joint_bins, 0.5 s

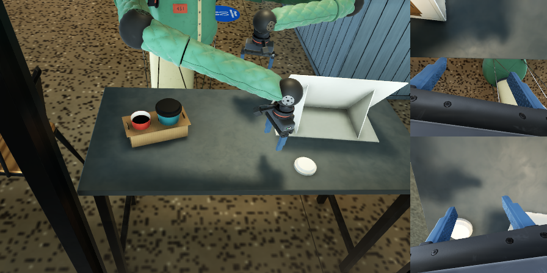R joints 103 11 -111 74 -73 77 -32, 894 83 948, -1 0 -100, -100 0 1, 78. L joints 93 55 -88 137 -86 92 -127, 532 178 991, 0 0 -100, -49 -87 0, 106. Torso joints 616. Base. Camera 1547 -464 1765, -64 28 -72, 34 94 6

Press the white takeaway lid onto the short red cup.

108 79 133 43 131 140 97 181 128 128 128 128 128 128 129 245 128 128 128 128
